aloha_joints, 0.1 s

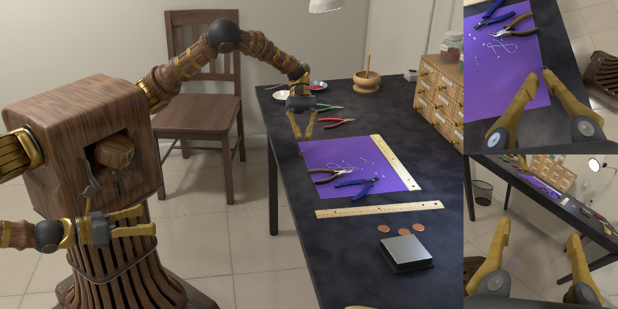R joints 124 62 32 139 99 -22 -30, 376 -91 791, 41 90 -16, 91 -38 19, 100. L joints 133 13 -54 94 76 -85 48, 456 458 797, 46 -54 -70, -71 -70 8, 8. Torso joints 142. Camera 1104 -553 1434, -59 63 -50, 75 66 -6
[2.322, 0.221, -0.948, 1.642, 1.328, -1.478, 0.838, 0.08, 2.158, 1.074, 0.552, 2.434, 1.728, -0.384, -0.521, 1.00, 0.142]

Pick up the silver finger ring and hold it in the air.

[2.307, 0.188, -0.900, 1.677, 1.392, -1.407, 0.788, 0.09, 2.158, 1.074, 0.552, 2.434, 1.728, -0.384, -0.521, 1.00, 0.142]
